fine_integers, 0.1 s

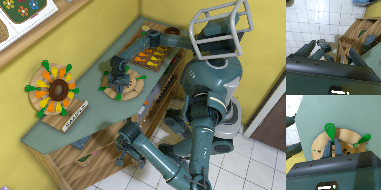R 478 49 850, 0 1 -100, 100 8 0, 10. L 309 445 935, 0 -1 -100, 91 -40 0, 110. Base. Camera 192 827 1840, 12 -61 -78, -97 -23 3
47796,4903,85000,-21241,-23076,-140,994,30922,44473,93485,26254,17105,-88,11000,0,0,0

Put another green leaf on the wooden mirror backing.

47860,4906,84082,-21243,-23072,-139,0,30929,44474,93481,26255,17105,-91,11000,-8,1,0
